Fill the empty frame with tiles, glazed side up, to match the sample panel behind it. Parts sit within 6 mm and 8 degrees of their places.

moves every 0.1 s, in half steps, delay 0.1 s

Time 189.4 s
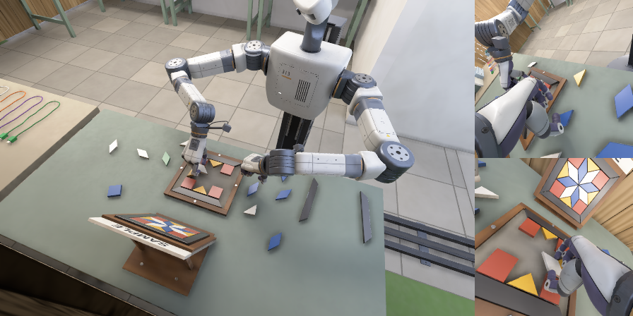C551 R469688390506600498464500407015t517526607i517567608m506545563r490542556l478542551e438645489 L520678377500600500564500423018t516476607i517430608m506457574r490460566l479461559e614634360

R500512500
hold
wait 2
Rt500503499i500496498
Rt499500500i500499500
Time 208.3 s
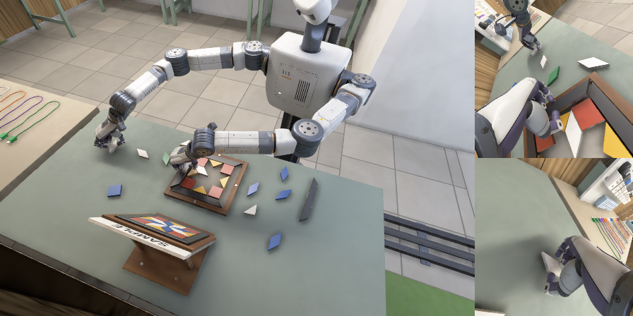C551 R372693420500600500406500467023t516521606i517573608m507544574r490540566l479539560e436641502 L454687391502600499594498466010t517471607i518437609m506456563r490458556l478459551e557636385

R500502500 L500518500
L500510500
hold
L501500499
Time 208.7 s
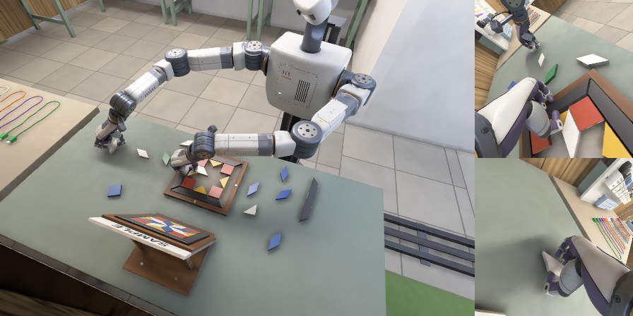C551 R372693420500600500406500467023t516521606i517573608m507544574r490540566l479539560e436641502 L454690392502600499594498466010t517471607i518437609m506456563r490458556l478459551e557638385

hold
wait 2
Rt501505500i501495500 Lt500497498i501504498
Lt499500500i500501500
Ri500495500 L500500500t500502500i500498500
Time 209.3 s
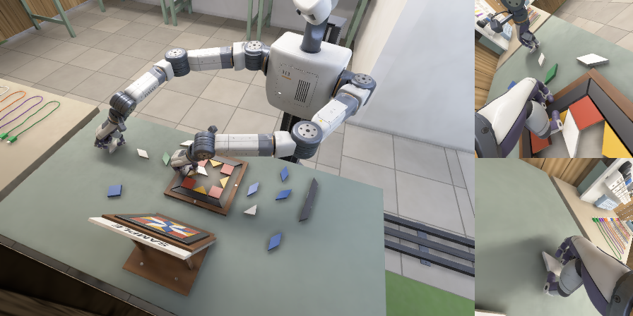C551 R372693420500600500406500467021t517522606i517572608m507544574r490540566l479539560e436641502 L455690391502600499594498466010t517471607i518437609m506456563r490458556l478459551e557638385

Rt500502500i500495500 Lt499505501i499495500
Ri500495500 Lt500509501i499489500m500501503r500501502l500501501
Rt499497500i500499500 Li499491499m500500506r500501506l501503503
Rt500501499i501498499m500500499r500500499l500500499 Lm500501507r500500505l500502505
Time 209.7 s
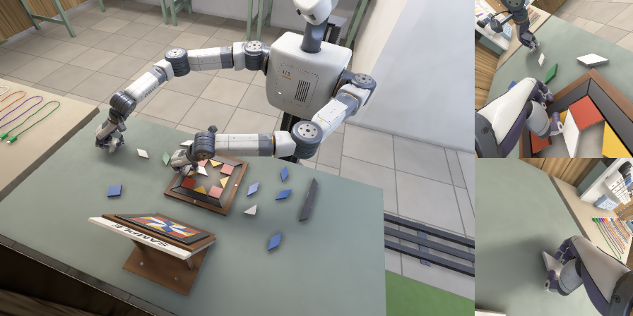C551 R372693420500600500406500467015t517525607i517566608m507544574r490540566l479539560e436641502 L455690391501600499594498466017t517476608i517432609m506456564r490458556l478459551e557638385

Rt501504498i501497498m500500497r500500497l500500497 Lt500502498i500499499m500500506r500501503l500501503
Rt501507498i501493497l501500497 Lm500500505r500500502l500500502
Rm500500497r500500497 Lt499500499r500500502l501500502
R500490500m500500497r500500497l501501498 L504492499m500500502r500500502
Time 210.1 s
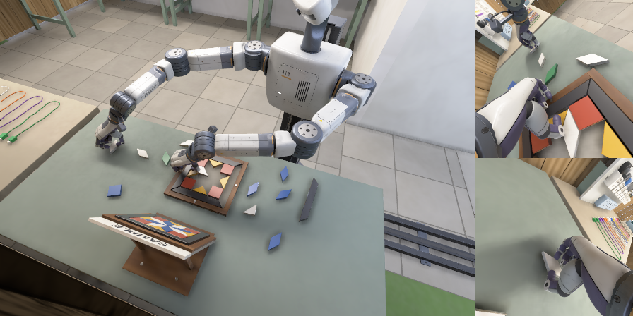C551 R372693420500600500406500467015t517525606i518566608m507544572r490540564l479539557e436641502 L455690391502600499594498466024t517480606i517426608m506457572r490459562l478461555e557638385

R500472500m500500497l500500498 L513474496500502500500t500499500r500500502l501500502
R506458497m500500497r500500497l500500498 L530466491r500500502l500500502
R520454492500496500500t499506497m500500497r500500497l500500498 L549470488500504500500r500500502
R540460484500490500500 L567484481500504500500e564484448
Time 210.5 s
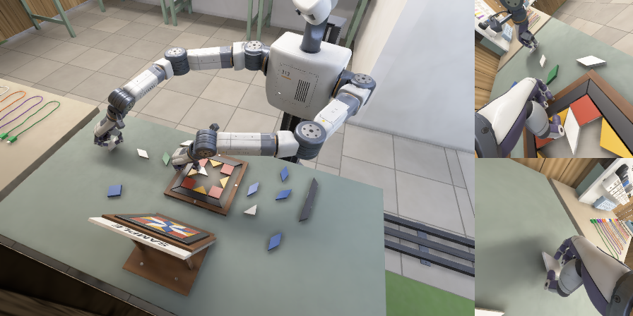C551 R372689420500600500406500467015t518525607i517566608m507544568r490540561l479540555e436640502 L457686391501600499594498465023t517480606i517427608m506457574r490459564l479461558e560636382

R563470474500484500500m500500497r500501497l500501498e498486513 L580492477500506500500r500501501l500500501
R588482465501480499500 L590498476501506499500
R609490456501476499500m500500497l500501498 L593500476501508499500
R620500453500474500500m500501498r499501499 L593502476501508499500
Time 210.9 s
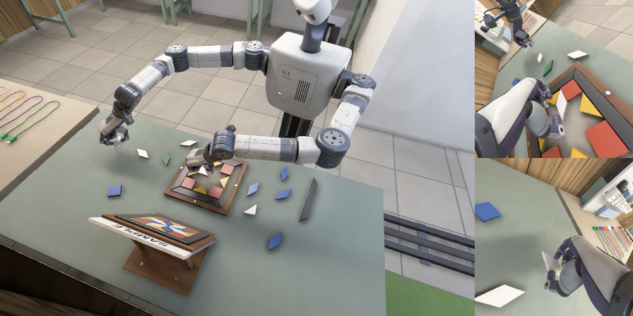C551 R385682415500600500409500458015t517525607i517566608m507544565r490541557l479541552e436637504 L473684386501600499592498462023t517479606i517427608m506457574r490460566l478461559e575634371

R622502452500472500500 L591502475501508499500
R622500452500470500500e500500489 L591500475503506500500
R623500450501470499500r500502499l500501499e501500477 L591500475501506501500
R623500450501472499500e501500469 L591500475500508500500
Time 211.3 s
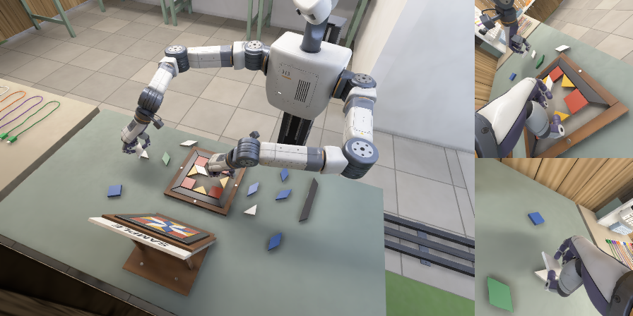C551 R409682405499600500419499441015t517525607i517566608m507545563r490541556l478541551e436638504 L492684381501600499590499457023t517479606i517427608m506457574r490460566l478461560e594636364

R623502450500472497500e503504459 L591502475501508499500
R622500449499472499500e504502452 L591500475501508499500
R621498450500472500500 L591500475501506499500
R622498452501472499500 L591500475501506499500
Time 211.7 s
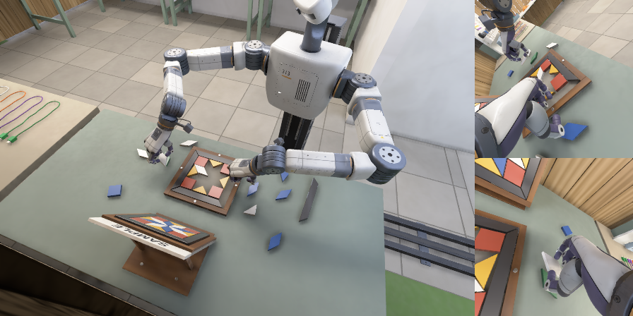C551 R435682395500600500433500426015t517525607i517566608m507545563r490543556l478542550e436638496 L511684376500600499588499453023t517479606i517427608m506457574r490460566l478461560e612637361

R622498452501472499500 L591500475501506499500e585502506
R623502450500470500500 L590504473500508500500e586500510
R623506450499470499500 L591508475500508500500e584502514
R615512456499474499500 L584516476501506499500e576510517
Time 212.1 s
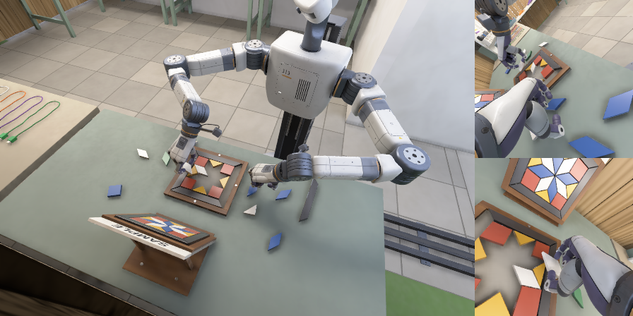C551 R460682385499600501449500414015t517526607i517566608m507545563r490543556l478542550e439639483 L529684371500600499586500449023t517479606i517427608m506457574r490460566l478461560e630637361

R599516462500478500500 L574522480501506499500e562508516
R575518471500482500500 L556528486
R547516480501488499500 L536524491
R524510488500494497500e506498486 L517516495500502500500
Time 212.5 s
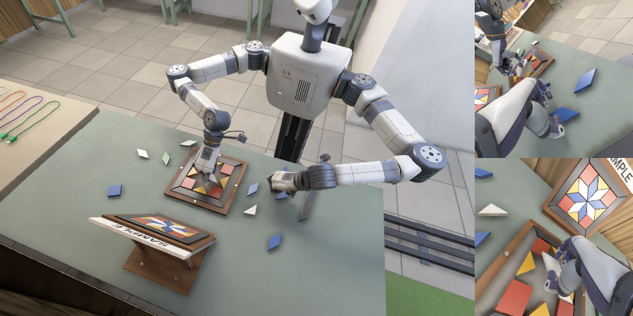C551 R481685377499600500464500407015t517525607i517566608m507545563r490543556l478542550e444642470 L545689367500600500584500445023t517479606i517427608m506457574r490460566l478461560e643639365

R510506496e502496496 L507508496
L501504499
hold
R500500500
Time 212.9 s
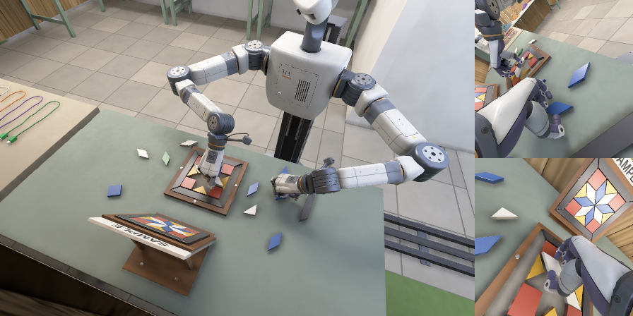C551 R484686376500600500467500406015t517525607i517566608m507545563r490543556l478542550e445642468 L547691366500600500583500444023t517479606i517427608m506457574r490460566l478461560e645640366

hold
hold
R499502501497500497500 L500502500
R497506503496498493500 L500506500
R497514503 L499510501
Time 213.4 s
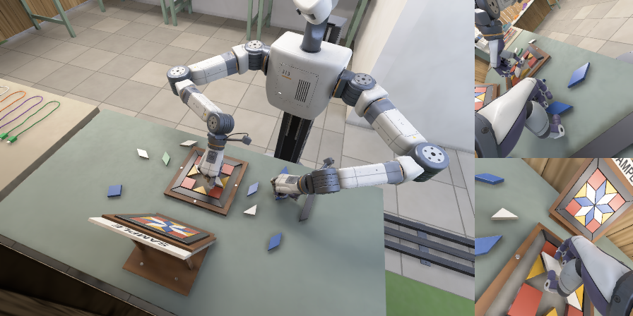C551 R484687376502600499467500406015t517525607i517566608m507545563r490543556l478542550e445642468 L547691366500600500583500444023t517479606i517427608m506457574r490460566l478461560e645640366

R499520501 L499510501
R499516499 L500508500
R500510500
R500504500 L500502500
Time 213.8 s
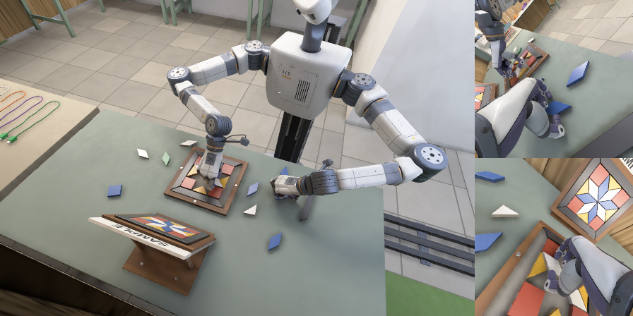C551 R484690376504600499467500405015t517525607i517566608m507545563r490543556l478542550e444644470 L547693366500600500583500444023t517479606i517427608m506457574r490460566l478461560e645641366

hold
hold
Rt500503499i501496499 Lt500495500i500505500
Rt501500500i500499500
Rt500498500i500502500 Li500505500
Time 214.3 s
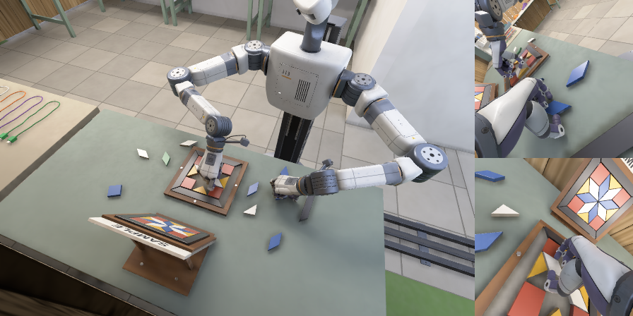C551 R484690376504600499467500405015t517525607i517566608m507545563r490543556l478542550e444645470 L547693366500600500583500444021t517479606i517428608m506457574r490460566l478461560e645641366

Rt499495501i499505500 Li501505500
Rt499494500i499507500m500499503r500499502l500499501 Li501505500
Rt499497499m500499506r500496504l501498505 Lt501498500i501505500
Rr500499505l500498504 Lt500500499i500501499
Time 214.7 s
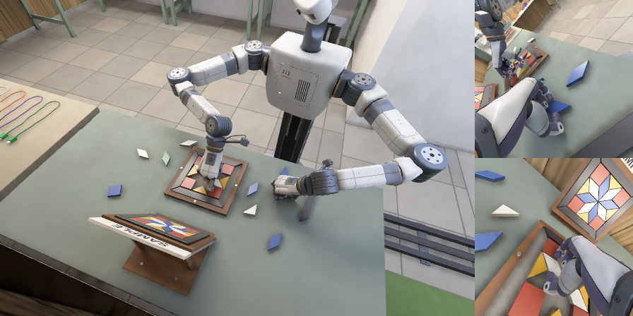C551 R484690376503600499467500405022t517521608i517571608m507545564r490543556l478542551e444645470 L547693366500600500583500444015t517475606i518434608m506457574r490460566l478461560e645641366

Rm500500506r500499503l501498506 Lt500497499i500503498m500500498r500499498l501499498
Rm500500506r500501505 Lt500495498i500505497m500500497r500500497
Ri500500499l501499504 Lm500500497r500500497l501499497
R500498500 L500490500t500494498i501508497m500500497r500500497
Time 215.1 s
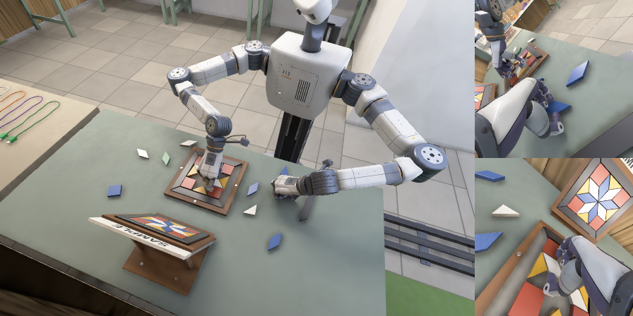C551 R484690376503600499467500405023t516520606i516573608m507544572r490541562l479539557e444645470 L547693366500600500583500444014t517475606i517433608m506457572r490459564l479461558e645641366

R500494500r500500502 L500472500m500500497r500500497l501500498
R497484506 L493458501m500500497r500500497l500500498
R492474515500498500500r500499501 L483454505500504500500
R479472533500496500500r500499501 L461462511501510499500m500500497r500499497l500500498
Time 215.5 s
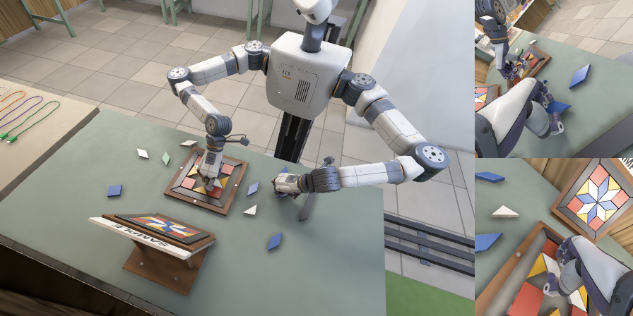C551 R484689376503600499467500405023t516520606i517573607m507544574r490541565l479539559e444644470 L547688366500600500583500444014t517474607i517434608m507456568r490460561l479460555e645639365

R464478553500494500500 L436472519501516499500
R451486573501492501500 L410484527500522500500m500500497r500499497l500499498e406494478
R442494590501490501500 L393492532500526500500e382498482
R437498600501488501500 L381498534500530500500e365502490
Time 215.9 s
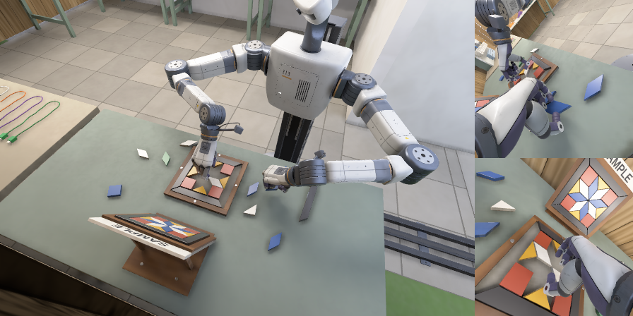C551 R477684386503600499471500404023t516520606i517573607m507544574r490540566l479539559e439642482 L535682369500600500577500436014t517474607i517434608m507456565r490459558l479460553e632638362

R434500602501488501500 L377500535500530500500m500499498r500499499l500499499e356504501
R434504602501488501500 L377502535500532500500e354500513
R434506602501490501500 L378504537500532500500e353500527
R440512594501490501500 L387510534499528501500e366504538
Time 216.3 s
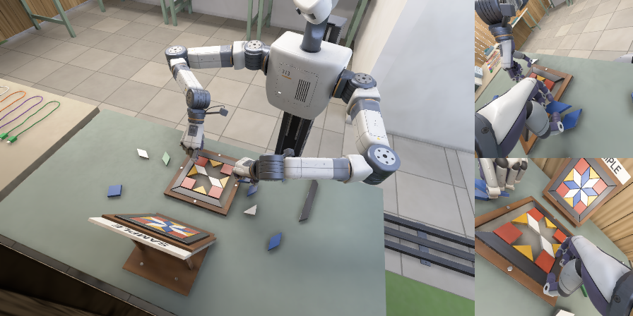C551 R464684407501600500479500402023t516520606i517573607m507544574r490540566l479539559e436639508 L510682376501600501561500421015t517474607i517434608m507456563r490458556l478458552e602638362

R448516582501490501500 L403516531499524501500e382506544
R462520562 L429518520499518501500e411504539
R475518540500496500500 L453516511500512500500
R487512521 L474510505499506501500
